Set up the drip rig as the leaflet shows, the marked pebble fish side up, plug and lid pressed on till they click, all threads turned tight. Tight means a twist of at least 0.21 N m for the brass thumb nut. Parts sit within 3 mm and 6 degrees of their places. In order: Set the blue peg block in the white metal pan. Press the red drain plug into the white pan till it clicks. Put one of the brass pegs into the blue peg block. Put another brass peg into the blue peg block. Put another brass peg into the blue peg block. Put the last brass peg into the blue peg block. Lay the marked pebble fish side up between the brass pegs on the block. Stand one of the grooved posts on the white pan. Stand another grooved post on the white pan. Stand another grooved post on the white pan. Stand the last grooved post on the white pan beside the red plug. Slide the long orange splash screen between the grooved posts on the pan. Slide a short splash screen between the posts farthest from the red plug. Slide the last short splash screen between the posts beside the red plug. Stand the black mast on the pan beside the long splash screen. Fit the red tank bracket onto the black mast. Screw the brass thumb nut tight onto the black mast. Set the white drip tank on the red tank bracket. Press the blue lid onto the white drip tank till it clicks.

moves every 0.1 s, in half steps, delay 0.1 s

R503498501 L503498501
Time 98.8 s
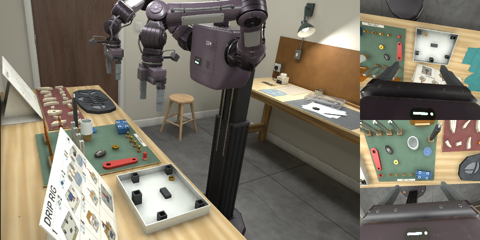C523 R431590577500600500447500585110e457505647 L483585481500600500553500415110e558504491

R501494502 L503494501
R502482504e498484494 L503482503e492484501
R503464503e498466494 L502464504e492466501
R503452503e500456494 L502450504e492456501
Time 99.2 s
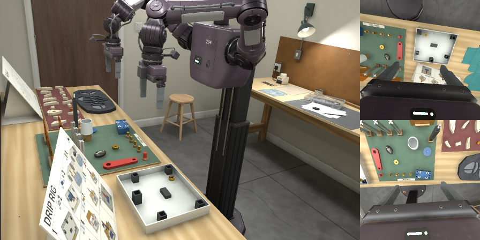C523 R431585577500600500447500585110e457501647 L483581481500600500553500415110e558500491

R503446503e501456493 L503446503e491456504
R503450501e501458491 L503450501e491458504
R503458501e499462492 L503458501e490462502
R501462502e497464493 L501462502e492462501
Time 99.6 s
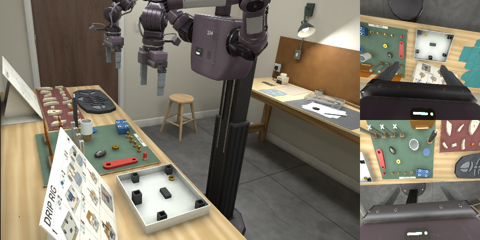C523 R431575577500600500447500585110e458491647 L484570481500600500553500415110e558491492

R501464502e497464493 L501464502e492462501
R503472501e494466492 L503472501e490466498
Re497482493
L503498503
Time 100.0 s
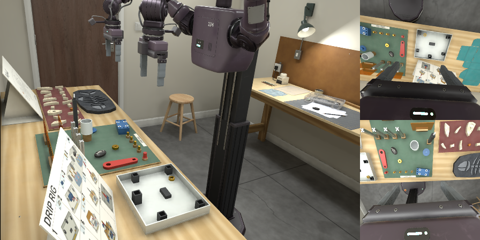C523 R431569577500600500447500585110e457484647 L483564481500600500553500415110e558484491

hold
hold
hold
hold
B502499493
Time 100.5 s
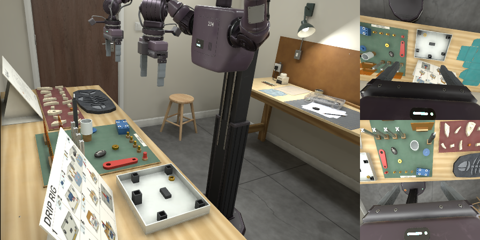C523 R431569577500600500447500585110e457484647 L483565481500600500553500415110e558484491

B505496482
B509493469
B513490458
B516488447
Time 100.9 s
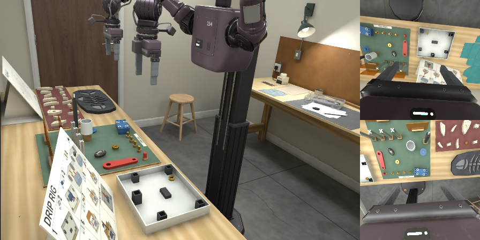C523 R427569586500600500453500588110e457484656 L473565486500600501547501412110e543484493

B518486439
B519485432
B520483428
B521483425
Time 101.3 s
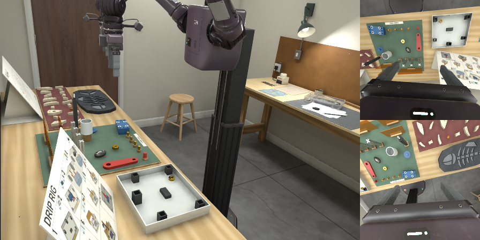C523 R414569614500600500471500596110e459484679 L440565508500600500529500404110e511484500

B521483425
B521483427
B520484431
B518486437
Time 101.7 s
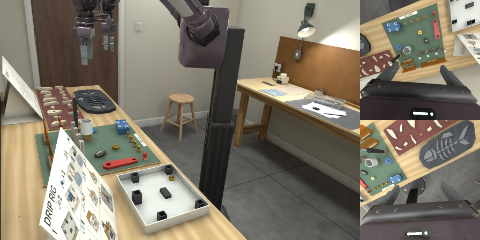C523 R409569650500600500493500600110e466484702 L410565540500600500507500400110e477484516

B515488445
B513490455
B510492466
B506495479
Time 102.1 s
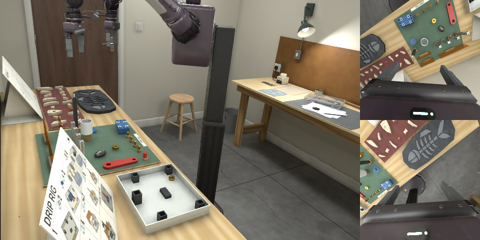C523 R410569675500600500509500600110e474484716 L393564567500600500491500400110e458484530

B502498491
hold
hold
hold
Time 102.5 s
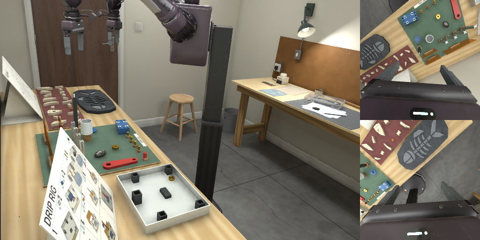C523 R410569679500600500511500599110e474484717 L391564571500600500488500401110e456484532

hold
hold
hold
hold
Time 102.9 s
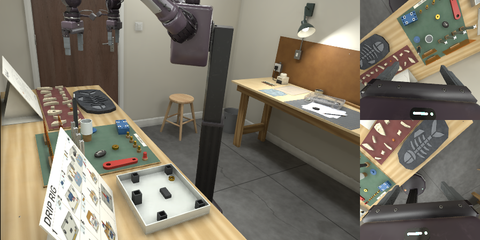C523 R410569679500600500511500599110e474484717 L391565571500600500488500401110e456484532

hold
hold
L512496502
L522498506500502500462
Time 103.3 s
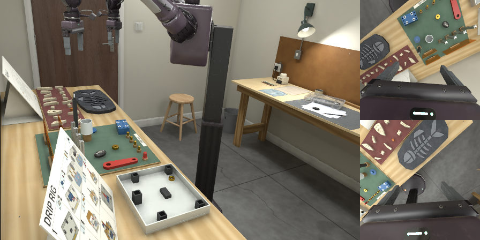C523 R410569679500600500511500599110e474484717 L391565571500600500488500401110e456484532

L533516512500508500500
L544540516500514500500
L548558517500522500500
L548564517500532500500
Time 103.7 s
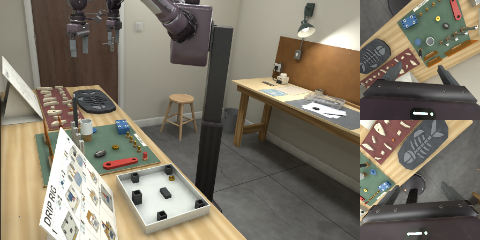C523 R410569679500600500511500599110e474484717 L398570574500600500481500402082e457487527

L548566517500536500500e493516490
L551566518500536500500e490526487
L551566518500536500500e485538485
L551566518500536500500e481544486
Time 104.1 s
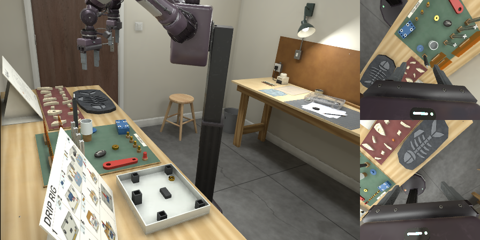C523 R410569679500600500511500599110e474484717 L409585577500600500455500411072e455493523

L548566517500536500500e478544490
L548566517501534502500
L551566518500534500500e479542496
L551566518500536500500e477546501
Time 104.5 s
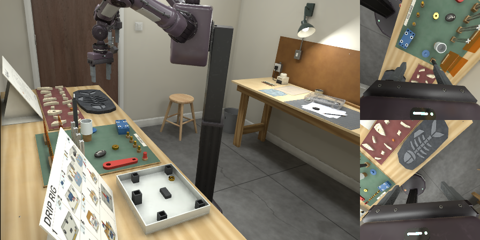C523 R410569679500600500511500599110e474484717 L419600581500600500433499426072e451502521

L549566518502536499500e478542505
L549566518500536500500e476548506
L550566516500536500500e476550510
L548566517500534500500e478554509
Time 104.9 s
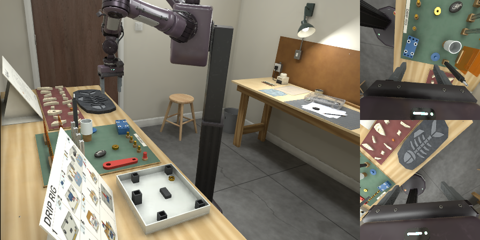C523 R410569679500600500511500599110e474484717 L430616585500600500415500447072e446512523

L548572517501528502500
L546580516501522502500e479564517
L530584509500512500500e483572516
L512586503e485562517
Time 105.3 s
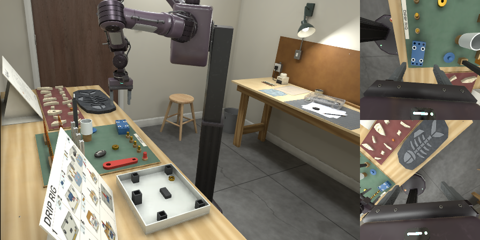C523 R410569679500600500511500599110e474484717 L439633588500600500406500465072e442526526

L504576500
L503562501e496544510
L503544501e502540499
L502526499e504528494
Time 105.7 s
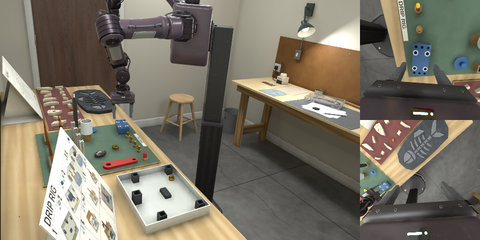C523 R410569679500600500511500599110e474484717 L440649589500600500406500466072e441536528

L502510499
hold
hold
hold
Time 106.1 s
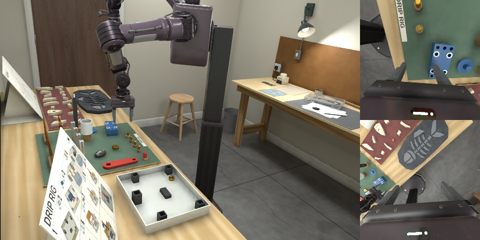C523 R410569679500600500511500599110e474484717 L440651589500600500406500466072e441538528

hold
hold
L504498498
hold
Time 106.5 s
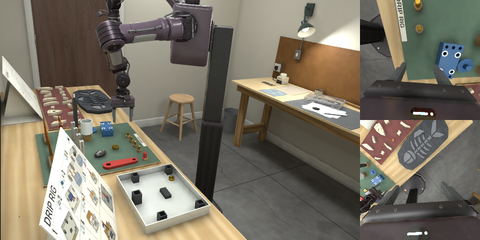C523 R410569679500600500511500599110e474484717 L440651589500600500406500465072e441538528

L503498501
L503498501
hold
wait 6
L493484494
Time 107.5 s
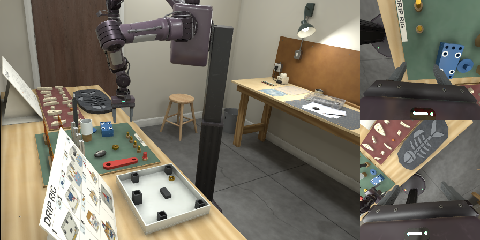C523 R410569679500600500511500599110e474484717 L440651589500600500406500465072e441538528

L479470487
L455474476500502500500
L435488464500504500500
L435504464
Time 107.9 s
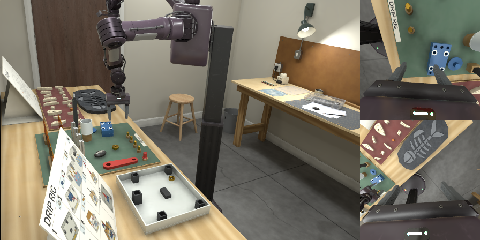C523 R410569679500600500511500599110e474484717 L431646584500600500406500467072e443534524

L444514469500502500500
L466520482
L488518492
L499510498
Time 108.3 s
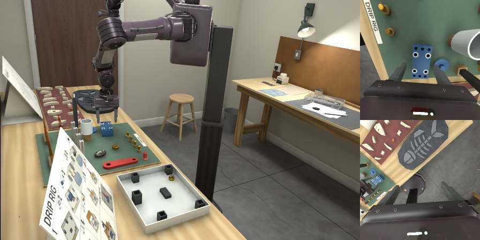C523 R410569678500600500511500599110e474484717 L422650579500600500405500468072e444535524

hold
hold
hold
L501512502e492500512
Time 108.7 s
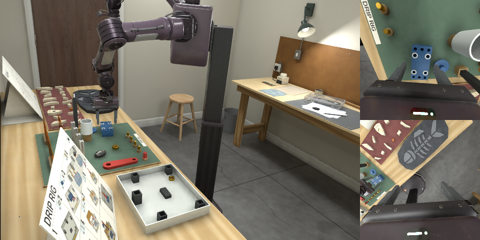C523 R410569679500600500511500599110e474484717 L422651579500600500405500468072e444536524

L501526502e493514514
R503500501 L500532500e499526507
L502532499e503534503
L502526499
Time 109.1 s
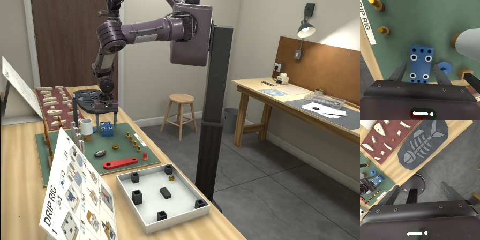C523 R410569679500600500511500599110e474484717 L422657579500600500405500468072e443540525

L504518498
L503508501
hold
hold
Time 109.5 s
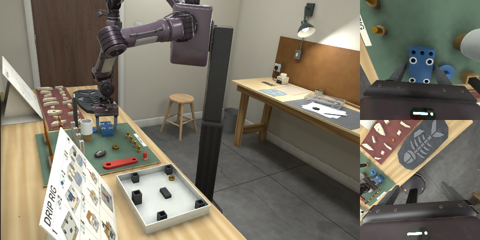C523 R410569679500600500511500599110e474484717 L422660579500600500405500468072e443542526

L503498501500500500460
L502498499500500500460
L502498499500500500460
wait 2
L503498501501500502460
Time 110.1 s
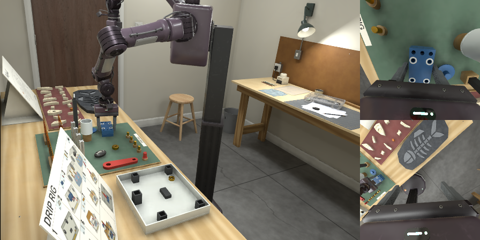C523 R410569679500600500511500599110e474484717 L422660579500600500405500468054e443542526

L503498501501500502490
L503498501500500500490
L503500501500500500490
hold
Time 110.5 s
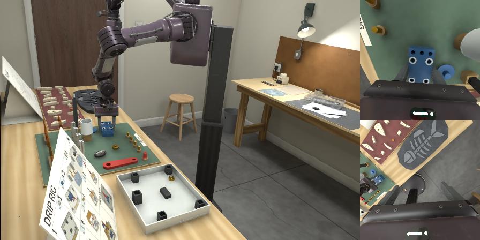C523 R410569679500600500511500599110e474484717 L422660579500600500405500468054e443542526

hold
L502498499
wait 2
L505480496
L511460489
L524452470
L540454446
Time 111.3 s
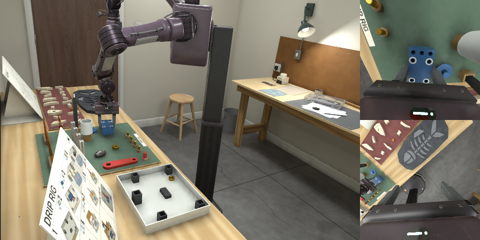C523 R410569679500600500511500599110e474484717 L423655577499600500405500468054e447538520

L551464426500498500500
L558478417500496500500
L561488413500496500500
L561494413499496498500
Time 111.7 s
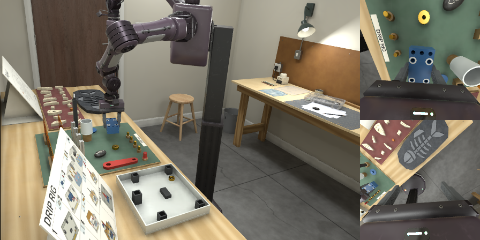C523 R410569678500600500511500599110e474484717 L435648561499600500406499466054e463534504

L559496414499496498500
L560494416500496500500e611498449
L561494413500496500500
L563496413500494500500
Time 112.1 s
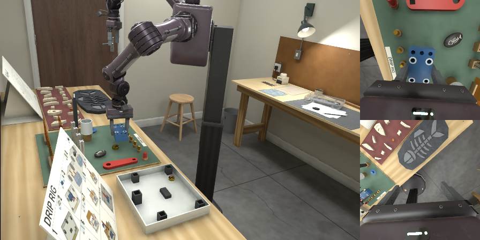C523 R410569678500600500511500599110e474484717 L448647542500600501407500463054e488533492

L559494414
L561494413498496501500
L560496416498494501500
L560496416
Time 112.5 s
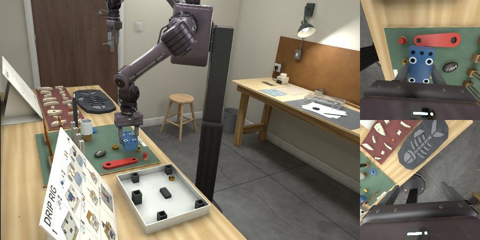C523 R410569678500600500511500599110e474484717 L461647522499600501408500460054e512529490

L559494414499496498500
L561494413499494498500
L561494413500494500500e566482518
L561494413
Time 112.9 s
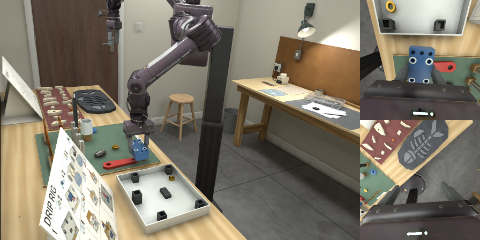C523 R410569678500600500511500599110e474484717 L474646503500600500410500456054e529524493

L560496416498496501500
L560496416498494501500
L562496415e527490513
L559498414500496500500
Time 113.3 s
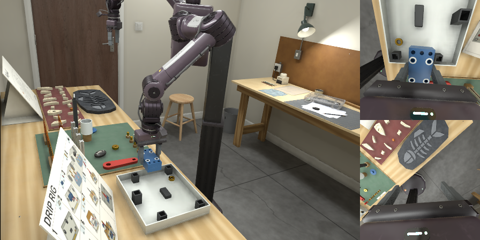C523 R410569678500600500511500599110e474484717 L487645484500600500412500453054e537520497

L558504417
L556514422
L544526440497498499500
L527534461
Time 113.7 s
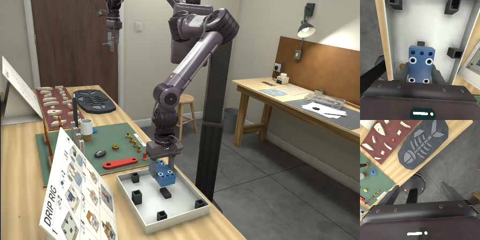C523 R410569678500600500511500599110e474484717 L499648466500600501412500452054e536521496

L514530481e481524491
L507520495500500500500e494520496
L503508503e492512497
L503500503e492502497
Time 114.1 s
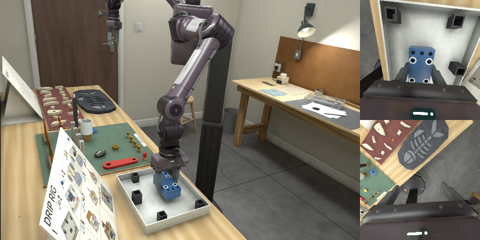C523 R410569678500600500511500599110e474485717 L502654462500600500413500451054e533524495

hold
hold
hold
hold
